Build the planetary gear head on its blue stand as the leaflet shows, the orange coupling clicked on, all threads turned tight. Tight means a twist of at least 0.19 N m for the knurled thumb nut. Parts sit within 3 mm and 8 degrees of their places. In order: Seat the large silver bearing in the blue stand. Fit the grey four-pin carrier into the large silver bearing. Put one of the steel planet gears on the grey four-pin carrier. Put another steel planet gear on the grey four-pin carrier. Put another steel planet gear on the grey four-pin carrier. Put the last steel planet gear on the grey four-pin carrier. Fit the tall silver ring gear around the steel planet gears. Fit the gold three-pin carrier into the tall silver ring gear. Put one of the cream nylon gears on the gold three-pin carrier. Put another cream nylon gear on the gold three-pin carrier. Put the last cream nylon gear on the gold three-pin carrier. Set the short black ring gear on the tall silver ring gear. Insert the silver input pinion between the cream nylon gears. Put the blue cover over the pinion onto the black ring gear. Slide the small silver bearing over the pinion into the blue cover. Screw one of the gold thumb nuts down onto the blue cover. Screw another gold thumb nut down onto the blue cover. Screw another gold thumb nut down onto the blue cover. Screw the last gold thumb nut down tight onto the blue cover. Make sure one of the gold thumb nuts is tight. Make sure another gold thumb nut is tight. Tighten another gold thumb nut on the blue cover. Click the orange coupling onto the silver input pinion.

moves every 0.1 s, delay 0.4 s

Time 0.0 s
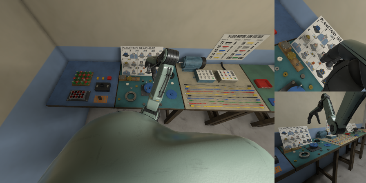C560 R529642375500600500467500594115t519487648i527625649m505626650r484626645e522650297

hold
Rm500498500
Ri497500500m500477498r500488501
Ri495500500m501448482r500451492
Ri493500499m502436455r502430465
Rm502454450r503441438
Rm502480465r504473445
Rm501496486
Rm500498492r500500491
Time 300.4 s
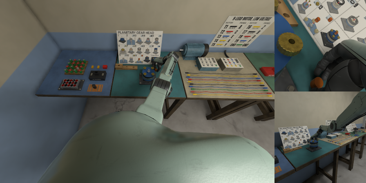C560 R553689426500600500452500588025t520534649i531579650m508580650r487548580e536618325

Rt500502499i500498499m500499499
Rt501513497i499493498m500496498r500501499
Rt502522494i498490497m499493496r500500496
Rt502522493i498489496m499491496
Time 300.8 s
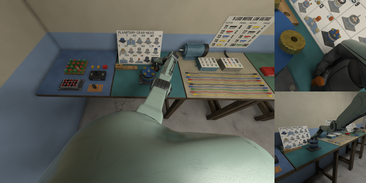C560 R553690426500600500452500588016t520537649i531573651m508573650r487548580e536618325

Ri498488496m499490496r500500496
R500499500t502519494r500500497
R500493500r500500497
R499485499r500501497
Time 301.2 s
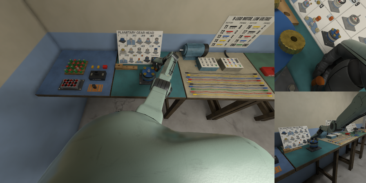C560 R553690426500600500452500588013t520540649i531572650m508572650r487549578e536618325

R498474497m500491496r500501497
R496466496t502521493m500490496r500501497
R493463493500501500500t502524491i497487495m500489495r500501497
R490464489499502501500t503526491i497486495m500488495
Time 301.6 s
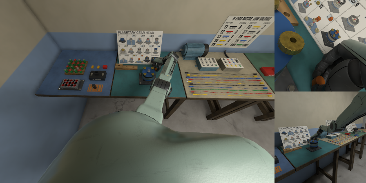C560 R553688426500600500452500588012t520540649i531571650m507572650r487548573e536620324

R488465486499502501500t503527489i497485494m499487494r500501498
R485466482t503527490m499487494r500502499
R482468478499502500500
R479470474499503500500
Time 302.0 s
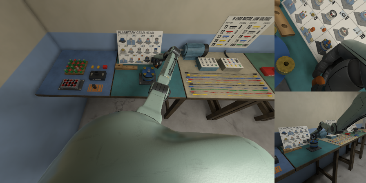C560 R551675424501600501453500588012t520540649i531571650m508572650r487550570e534624322

R476472471499503501500
R474479470499503501500
R474486469499503501500
R480495475499503500500
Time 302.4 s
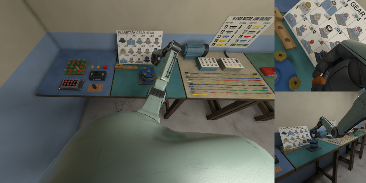C560 R545660417501600501456500590011t520541648i531571650m507572650r487552568e531632317

R487502485
R494504494498500501500
hold
hold
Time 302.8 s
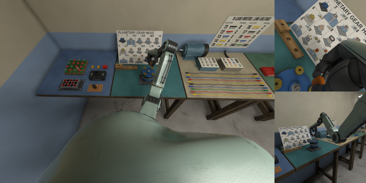C560 R534651403500600501460499592011t520541648i531571650m507572650r487552568e525640310

R500500500
hold
R499503498501500501500
R499507497502500502500
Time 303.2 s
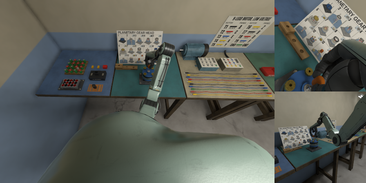C560 R530651399500600500462500592011t520541648i531571650m507572650r487552568e523643307

R500509497502500502500
R500509498
R500509500
R500506501
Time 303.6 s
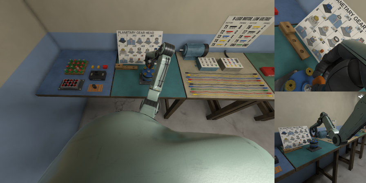C560 R530652399499600500462500592011t520541648i531571650m507572650r487552568e523643307

R500505500
R500504500
R500503500
hold
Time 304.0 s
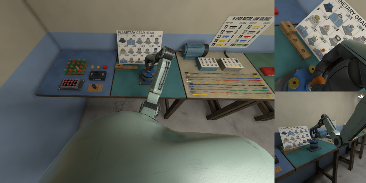C560 R530656399498600502462497592011t520541648i531571650m507572650r487552568e522646304

hold
R499505500
R500509500t503534486i497482493m500484493
R500512499t503535484i496481492m500483492
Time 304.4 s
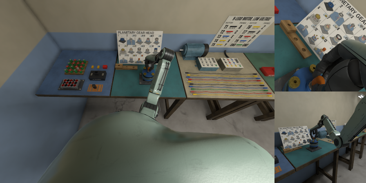C560 R530657399498600502462497592011t520541648i531571650m507572649r487552568e522646303

R500513500t504536484
R499514500
R499516499
R500516499
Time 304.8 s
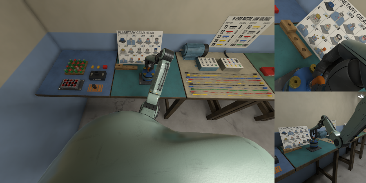C560 R530659399498600503462497592011t519541648i532570650m508572649r487552568e522647303

R500513500
R500514500
hold
hold
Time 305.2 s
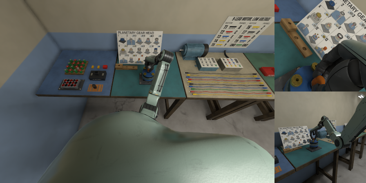C560 R530661399498600503462496592011t519541648i530571650m509572650r487552568e521647302

hold
R499509500
R499504500
R500501500
R500499500
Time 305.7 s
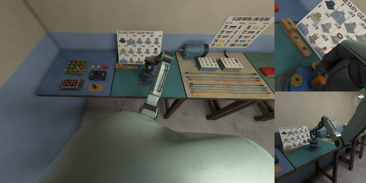C560 R530661400498600504462496592011t519541648i530571650m509572650r487552568e522647302

R499497499
R499497499t505533486i497482493m498484492r499500499
R500498500t504526490i498486495m499487494
Rt504527490i498485495
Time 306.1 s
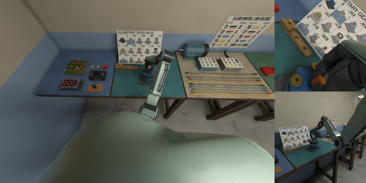C560 R530660399498600502462497592011t519541648i530571650m509572650r487552568e522647302

Rt503526490i498486495
Rt503529488i497484494m499486493
Rt503533486i496483493m499484492
Rt504536484i495481492m499483491
